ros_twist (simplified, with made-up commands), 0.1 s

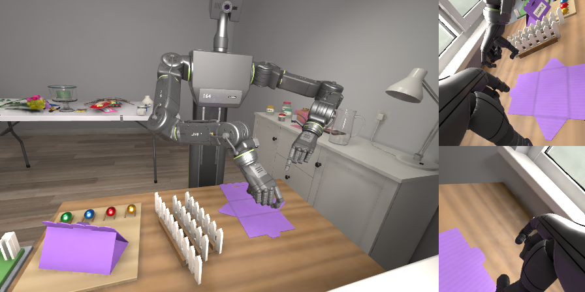R 620 14 98, -2 12 -99, 90 44 4, 31, tips 13 9 91, 13 69 91, 5 37 62, -8 34 55, -18 33 50. L 495 167 147, -6 -13 -99, -67 74 -6, 61, tips 13 11 103, 13 -89 104, 5 -37 62, -9 -33 56, -18 -33 50. Base. Camera 1037 -229 424, -91 24 -35, 23 97 7

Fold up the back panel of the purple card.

right_twist: {linear: {x: 0.035, y: 0.061, z: -0.116}, angular: {x: -0.33, y: 0.07, z: 0.23}}
right_gripper: {position: 0.031}
right_thumb: {thumb_x: 0.000, thumb_y: 0.000, thumb_z: 0.000}
right_index: {index_x: 0.000, index_y: 0.000, index_z: 0.000}
right_middle: {middle_x: 0.000, middle_y: 0.000, middle_z: 0.000}
right_ring: {ring_x: 0.000, ring_y: 0.000, ring_z: 0.000}
right_little: {little_x: 0.000, little_y: 0.000, little_z: 0.000}
left_twist: {linear: {x: -0.022, y: -0.108, z: -0.144}, angular: {x: 0.36, y: 0.03, z: -0.49}}
left_gripper: {position: 0.061}
left_thumb: {thumb_x: 0.000, thumb_y: 0.000, thumb_z: 0.000}
left_index: {index_x: 0.000, index_y: 0.000, index_z: 0.000}
left_middle: {middle_x: 0.000, middle_y: 0.000, middle_z: 0.000}
left_ring: {ring_x: 0.000, ring_y: 0.000, ring_z: 0.000}
left_little: {little_x: 0.000, little_y: 0.000, little_z: 0.000}
cmd_vel: {linear: {x: 0.000, y: 0.000}, angular: {z: 0.00}}
